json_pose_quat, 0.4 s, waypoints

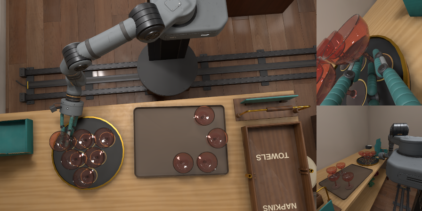R 525 -540 895, 91 -27 -32, -29 -96 0, 27. Base. Camera 617 -128 2253, -17 2 -99, 8 100 1
{"arm": {"position": [0.525, -0.540, 0.895], "rotation": [0.085, 0.803, -0.119, 0.577], "gripper": 0.027}, "base": [0.000, 0.000, 0.000]}

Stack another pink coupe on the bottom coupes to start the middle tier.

{"arm": {"position": [0.462, -0.500, 0.910], "rotation": [0.065, 0.827, -0.094, 0.550]}}
